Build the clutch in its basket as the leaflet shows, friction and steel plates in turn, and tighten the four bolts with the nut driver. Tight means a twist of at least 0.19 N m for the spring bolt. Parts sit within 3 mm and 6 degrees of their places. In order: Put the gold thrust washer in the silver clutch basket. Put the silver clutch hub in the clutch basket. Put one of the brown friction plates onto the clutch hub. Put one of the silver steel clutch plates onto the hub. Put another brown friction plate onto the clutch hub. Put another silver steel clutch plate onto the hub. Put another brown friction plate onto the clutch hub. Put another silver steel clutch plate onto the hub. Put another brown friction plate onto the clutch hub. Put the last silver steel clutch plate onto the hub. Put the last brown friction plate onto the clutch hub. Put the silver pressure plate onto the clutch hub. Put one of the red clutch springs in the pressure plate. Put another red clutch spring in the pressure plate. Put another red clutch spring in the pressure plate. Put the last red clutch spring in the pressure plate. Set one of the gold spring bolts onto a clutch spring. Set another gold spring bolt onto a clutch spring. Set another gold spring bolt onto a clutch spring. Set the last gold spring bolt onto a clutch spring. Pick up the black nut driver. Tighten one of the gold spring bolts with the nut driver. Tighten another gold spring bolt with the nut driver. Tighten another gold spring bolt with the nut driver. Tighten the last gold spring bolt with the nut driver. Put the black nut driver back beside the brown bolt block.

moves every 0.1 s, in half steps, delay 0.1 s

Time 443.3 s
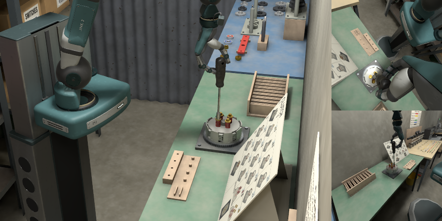C531 R535689640560580496420560505038t515519624i524572625m506574625e441608635

R502500506500546500500i500496499m500494499
R505500511499590498500t500509499i500495499
R508500512499612498500t500510499i499494499m500493498
R509500510499618498500
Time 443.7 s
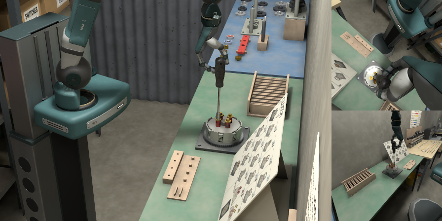C531 R535689640553580472429560538037t515520624i524572625m506574625e445609636

R510500505499618498500t501510498
R512500505499618498500m500492498
R513500502499618498500
R512500499500618500500
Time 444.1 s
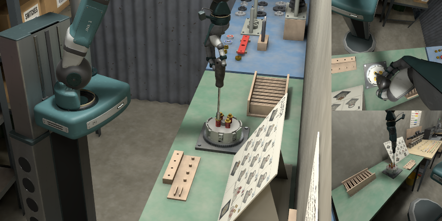C531 R535689641519580443474560576037t515521624i524571625m506574625e450611637

R511500495500618500500
R512500492499618498500
R510500491499618498500
R507500490500618500500
